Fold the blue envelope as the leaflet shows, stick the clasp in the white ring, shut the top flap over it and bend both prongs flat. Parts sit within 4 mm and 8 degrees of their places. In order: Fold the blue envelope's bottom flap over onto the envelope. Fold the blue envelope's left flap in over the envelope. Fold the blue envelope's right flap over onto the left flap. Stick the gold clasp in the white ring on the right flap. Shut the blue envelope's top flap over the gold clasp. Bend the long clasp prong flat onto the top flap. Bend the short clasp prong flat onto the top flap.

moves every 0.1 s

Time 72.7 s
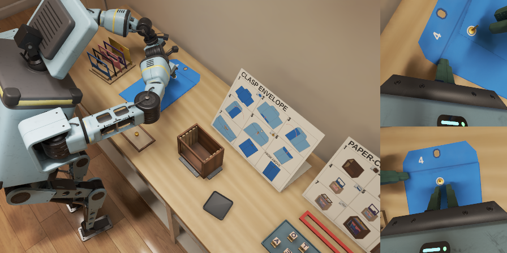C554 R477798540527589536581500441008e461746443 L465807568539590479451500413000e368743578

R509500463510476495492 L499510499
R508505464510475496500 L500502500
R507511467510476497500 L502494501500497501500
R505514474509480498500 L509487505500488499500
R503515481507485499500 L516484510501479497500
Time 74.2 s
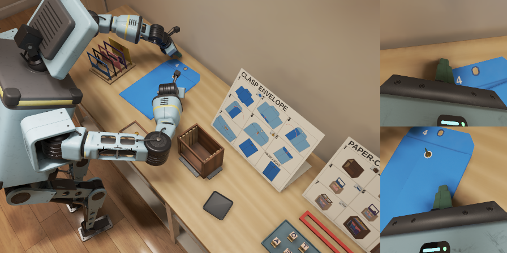C554 R481805519509575565599499487000e469755408 L485807581550584524535506407000e384741564

L500507500
hold
L501503500500500501500
hold
hold
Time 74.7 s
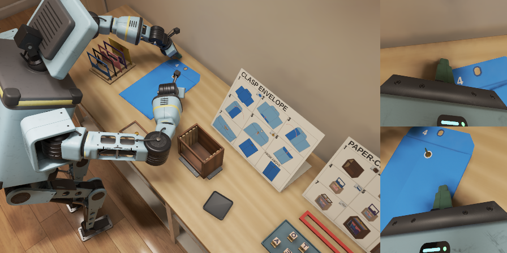C554 R481805519509575565599499487000e469755408 L485808581549584524536506407000e384742564

L501505500
L501507500
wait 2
L498504498
L495502495
L495501494
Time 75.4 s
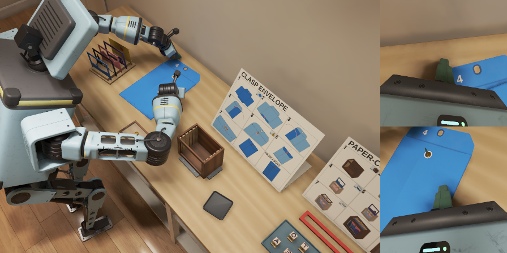C554 R481805519509575565599499487000e469755407 L484808580550583525536506407000e383741565

L496501495
L497501497
L498500498
hold
L499500499
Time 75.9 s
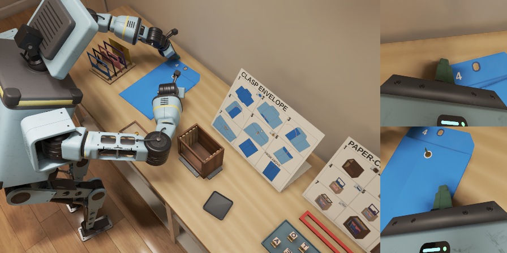C554 R481805519509575565599499487000e469755407 L483808579550583525536506407000e382740566

L499499499
L500498499
L500497499
L500496499
hold
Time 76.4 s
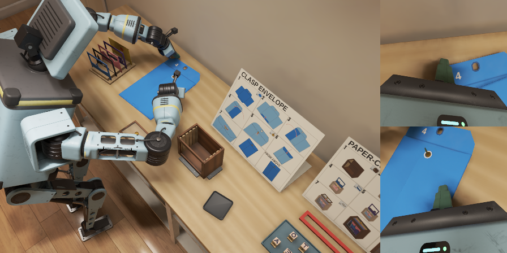C554 R480805519509575565599499487000e469755407 L483806579549583524536506407000e381739567

hold
hold
L500497499
L499494499
L499491498e498491502
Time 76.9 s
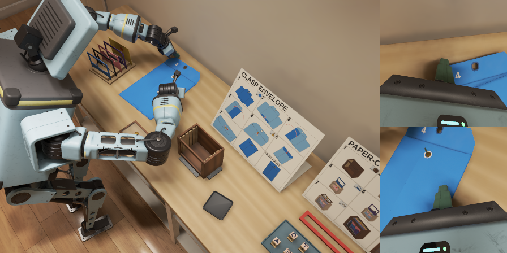C554 R480805519509575565599499487000e469755407 L483804579549584524536506407000e381738567

L498490497e496490503
L497489496e496487503
L496488495e496488504
Re500500503 L495487493
L493488492
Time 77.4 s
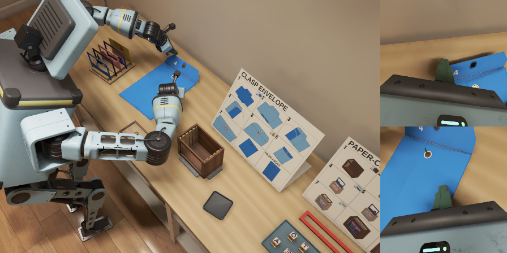C554 R480805519509575565599499487000e469755408 L480797576549584524536506407000e379732569

L492488490499503500500
L491490489498505499500
L490492487497510499500
L489494485497515498500
L488500485497517498500
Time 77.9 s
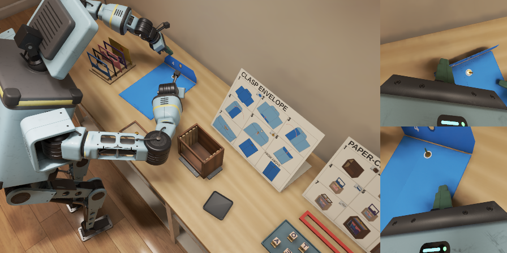C554 R480805519509575565599499487000e469755408 L475792570554583515522503403000e371727575

L488505485496517498500
L489511485496518498500
L490514486496518497500
L492517489496518497500
L494519492496518498500
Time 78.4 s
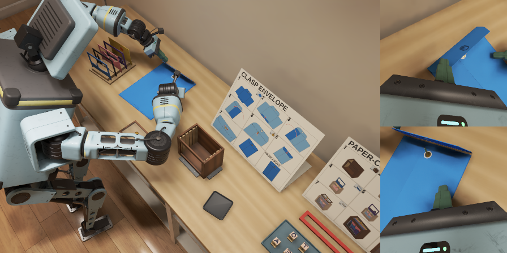C554 R480805519509575565599499487000e469755408 L468798562559580488486495401000e362734582

L498519496496514499500
L501517500498509499500
L504513502
L506510504
R500512499 L511507504
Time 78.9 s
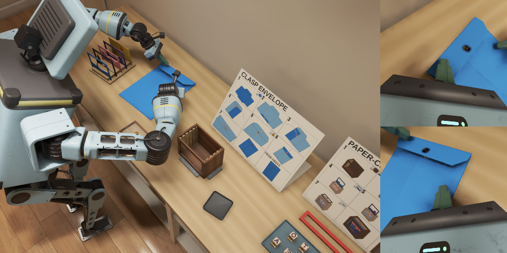C554 R480805519509575565599499487000e469755408 L469804562558579480475493403000e362742582

L515505502
L513503502
L507504503
L503506504
L501509503
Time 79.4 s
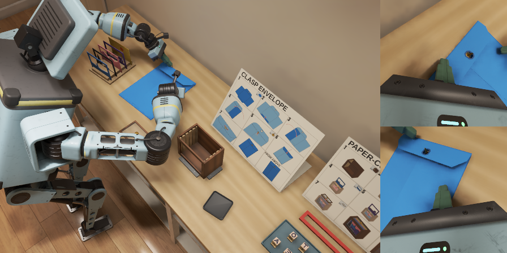C554 R480805519509575565599499487000e469755408 L473805563559578480475493403000e366744579

L500511502500500500500
L499513502
L499515503
L499515503
hold
hold
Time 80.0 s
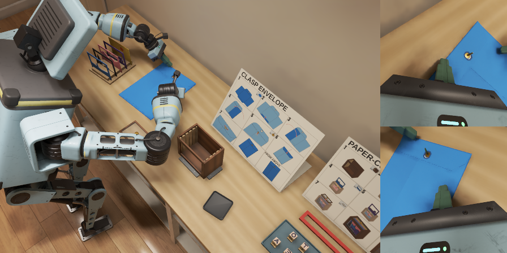C554 R480805519510575565599499487000e469755408 L473806563560577479475493403000e365745580

R501503500
R502494502
R510486511498499501500
R518481522499498501500
R525489531499498501500
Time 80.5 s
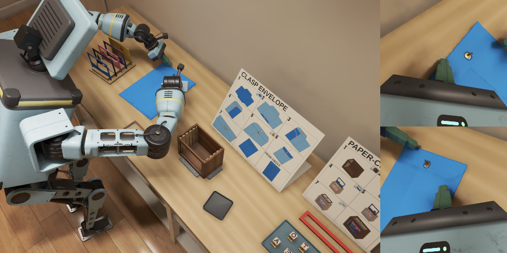C554 R484800523508577564599500488000e469752413 L473806563560577479475493403000e365745580

R528499534500498500500
R524508529500498500500
R518513521500498500500
R511514512
R505513504
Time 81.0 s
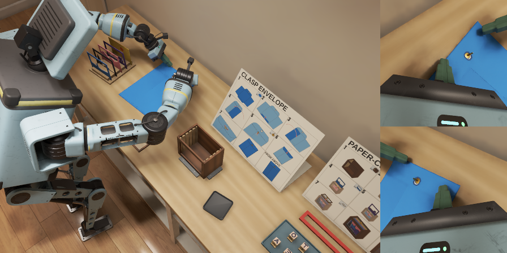C554 R494803536505577564600500492000e465755429 L473806563560577479475493403000e365745580

R502512500
R501512500
R501510500
hold
hold
L498505502
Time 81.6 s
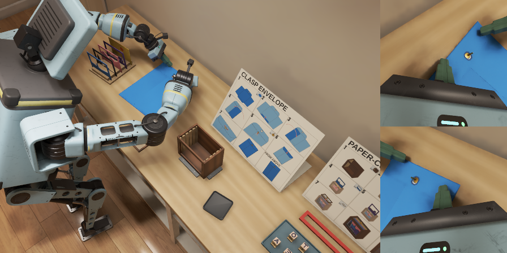C554 R494805536506576565600500492000e465756429 L473806563560577479475493403000e365745580

L498496502
L499489498500503502500
L502484492501507500500e502491499
R501510500 L504490484501513499500e506497496
L504497478501517498500
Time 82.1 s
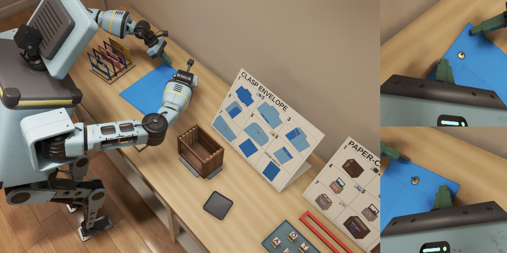C554 R495805536505576565600500492000e465756429 L473801560557578474465495406000e366742579

L504502476502518498500
L504501477502518497500
L504501477501518497500
L504501479501516498500
L506501484501510499500
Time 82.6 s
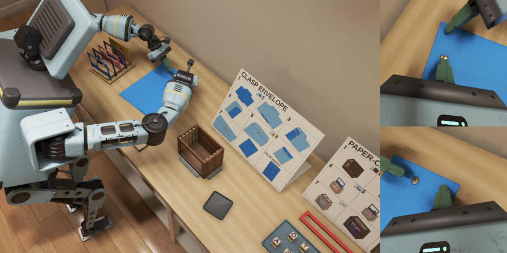C554 R495805536505576565600500492000e465756429 L475801547550576459437500422000e371747575

L507502490500504500500
L505502496
hold
L501501501
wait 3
L502501501
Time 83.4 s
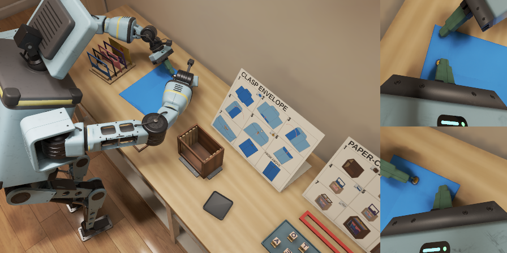C554 R495805536505576565600500492000e465756429 L476801545549576458434500424000e373748573

L502502502
hold
hold
hold
L504501501
L506501502
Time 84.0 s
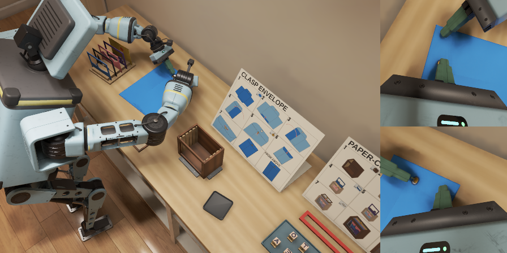C554 R495805536505576565600500492000e465756429 L478801545549576458434500424000e374748573

L505501501
L503501501500499500500
L502501499
L502501499
L503501499
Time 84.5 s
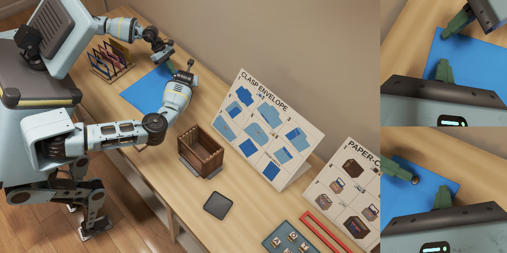C554 R495805536505576565600500492000e465756429 L479801545549576458435500424000e375748572

L503501499
hold
L502501499
L503502499
L503502498
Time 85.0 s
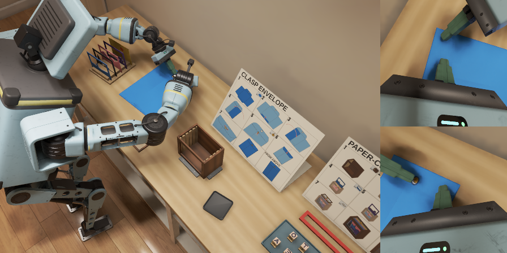C554 R495805536505576565600500492000e465756429 L480801544549576458435500424000e376748571

L502502499
L502502499
L503502499
L503502499
L503502499
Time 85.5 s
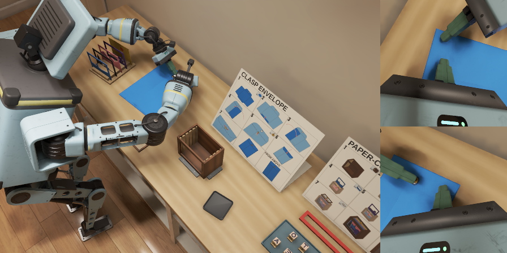C554 R495805536505576565600500492000e465756429 L480802543549576458435500424000e377748570

L503503499
L503503498
L503503498
L503503499
L503503499
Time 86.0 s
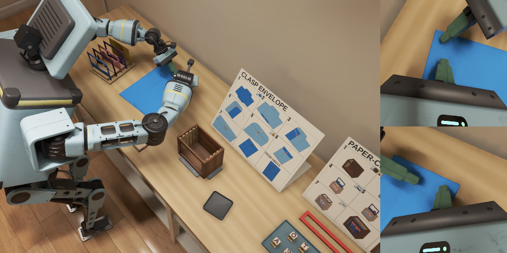C554 R495805536506576565600500492000e465756429 L481803542549576458435500424000e378749569

L502503499
L502504499
L502504499
L502504499
L502504500
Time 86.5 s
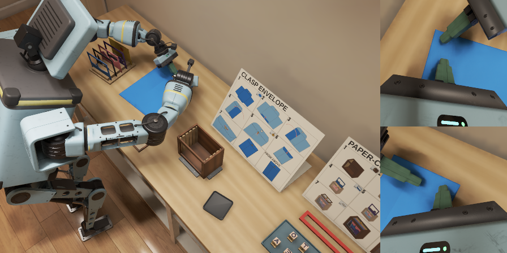C554 R495805536506576565600500492000e465756429 L482804542549576458435500424000e379750568

L501504500
L501504500
L501505500
L501505501
L501504501
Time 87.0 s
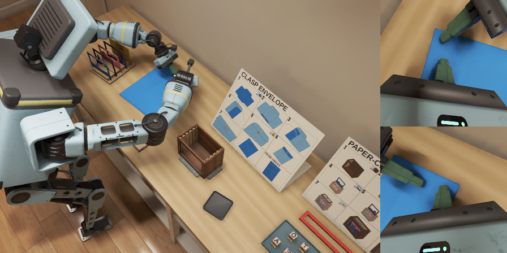C554 R495805536506576565600500492000e465756429 L482805541549576458435500424000e379751567

L501504501
L500505501
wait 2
L501502501
L501499501
L500496501
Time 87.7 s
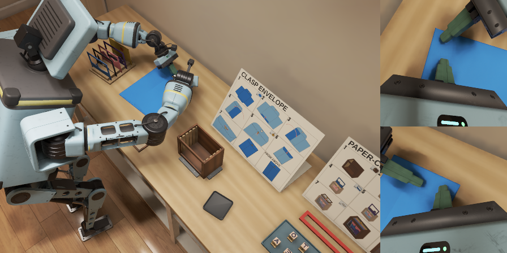C554 R495805536506576565600500492000e465756429 L482805542549576458435500424000e379751567

L499494502
L497495504
L496497505
L497499504
L498500503
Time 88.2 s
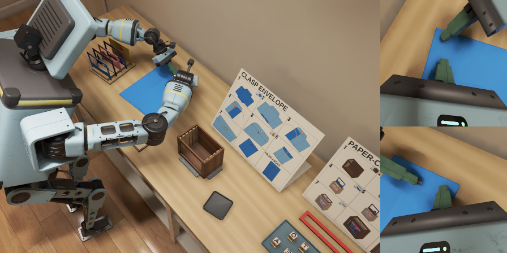C554 R495805536506576565600500492000e465756429 L480803543549576458435500424000e377749570

L498501503
hold
L499501502
hold
L499501502
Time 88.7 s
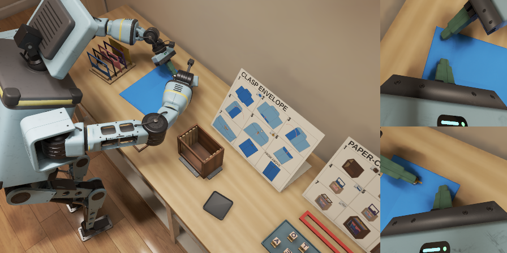C554 R495805536506576565600500492000e465756429 L480803544549576458435500424000e376749570

L499501502
hold
L500502502
L499502502
L499502503
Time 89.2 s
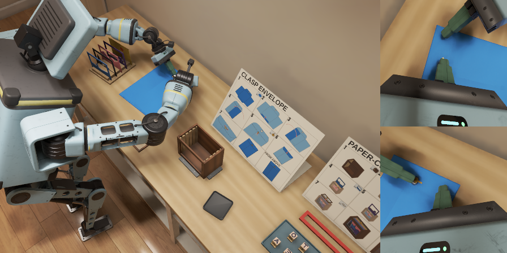C554 R495805536506576565600500492000e465756429 L479803545549576458435500424000e375749571

L499502502
L499502502
L499502502
L499502502
L499502502
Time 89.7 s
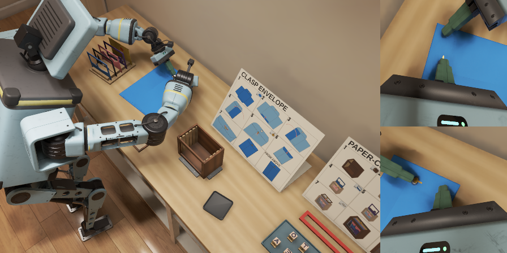C554 R495805536506576565600500492000e465756429 L478804545549576458435500424000e375750572

L500502502
L500503502
L499503501
L499504501
L500504502
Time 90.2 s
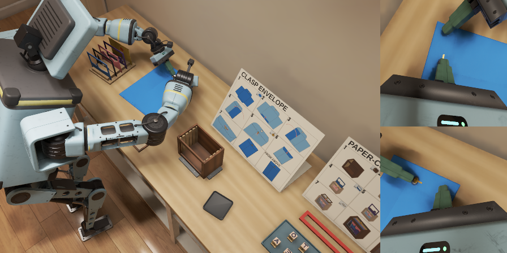C554 R495805536506576565600500492000e465756429 L477805546549576458435500424000e374750572

L500504501
L501503500
L501504501
L501504501
L500504501
L500505501
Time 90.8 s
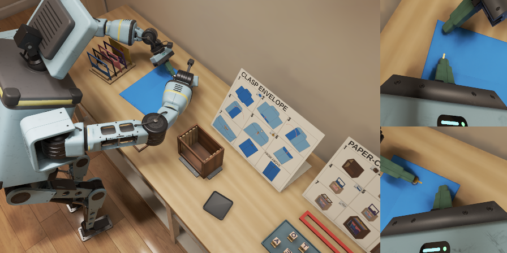C554 R495805536506576565600500492000e465756429 L477805546549576458435500424000e374751572

hold
hold
R500503499 L499496501
R500496498498500500510 L497485501500500501518
R500487497499500500508 L491472501
R501479495500500500519 L482466501501500500528
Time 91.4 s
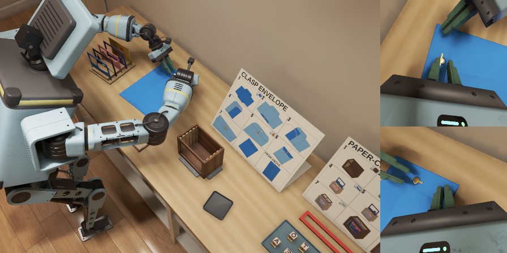C554 R495803536506577564600499492006e466754428 L476800547549576458435499424018e372747575

R501473493 L477467503501498500500e476476520
R502470490499500500525 L476472503500496500513e474477519
R502471488499501500500 L479479504500490500500
R502474486500502500516 L481484504500484500513
R502479485500504501500e505486484 L480487504500482500500
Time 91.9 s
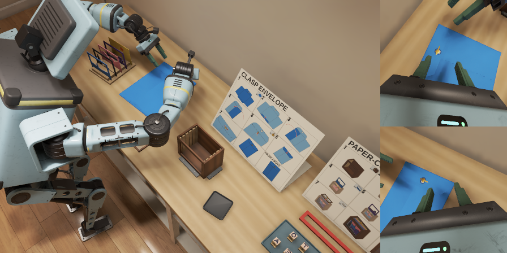C554 R496787529507577564599499490052e469747422 L463785549556576468450501414058e358735584

R504481485500505501519e504485484 L479487505500481500512
R504483484500506500500 L479487506500481500500
R503484484500506500514 L479488505499481500509
R503486486500505500500 L480489504499483500500
R503488489500504500500 L483490504500485500500
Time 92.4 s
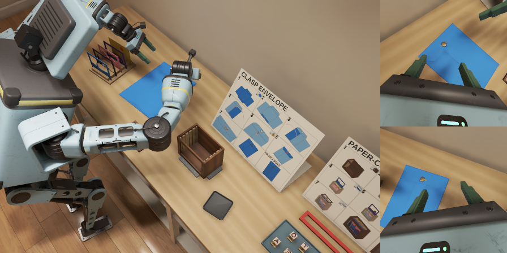C554 R497778522513577563598500480080e471741413 L452779551563576485477500403080e347725588

R502494493 L491494503500491500500
R501498498
hold
L500500500
hold
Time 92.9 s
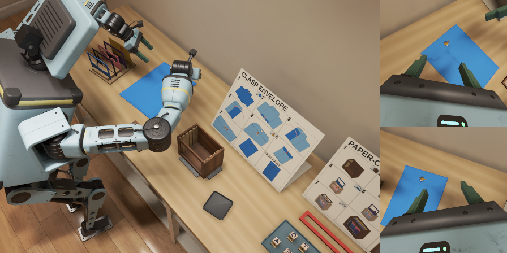C554 R498777520514577563598500478080e471740411 L450777552564576490485500401080e345724589

hold
R499500499 L499500500500500501500
L499500499
hold
hold
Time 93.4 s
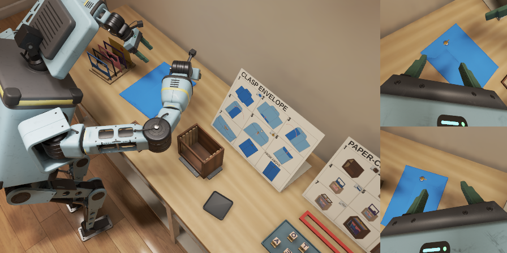C554 R498777520514577563598500478080e471740411 L450777551564577490485500401080e345723589

R500500500
hold
hold
hold
hold
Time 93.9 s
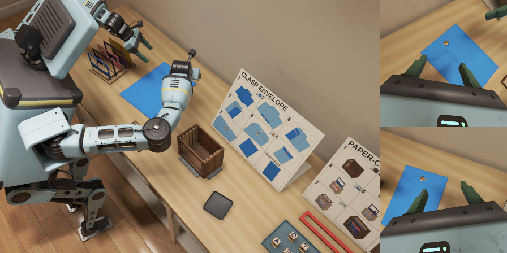C554 R498777520514577563598500478080e471740411 L450777551564577490485500401080e345723589

hold
hold
hold
hold
hold
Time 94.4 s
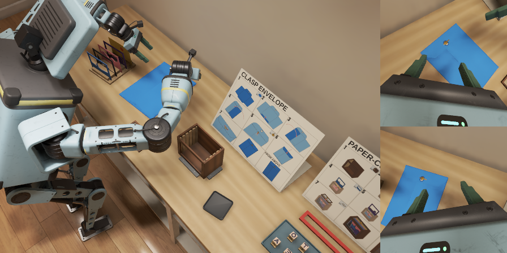C554 R498777520514577563598500478080e471740411 L450777551564577490485500401080e345723589

done
